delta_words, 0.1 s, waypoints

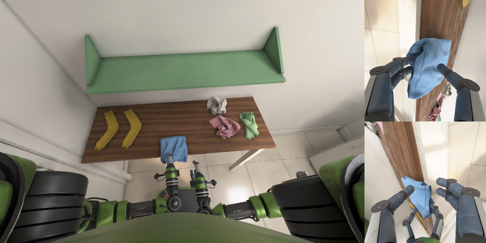R 66 777 178, -15 61 78, -3 78 -62, 44, tips 0 -31 145, 12 30 146, -12 30 147. L -72 786 224, -14 61 78, -5 -79 61, 48, tips 0 33 146, 12 -32 147, -12 -32 147. Base. Camera 1611, 0 85 52, 100 0 0

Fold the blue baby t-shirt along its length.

R left 1t500500501i500500501m500500500 L near 20 tipaway 0 open 1t500501500i500500500m500500500
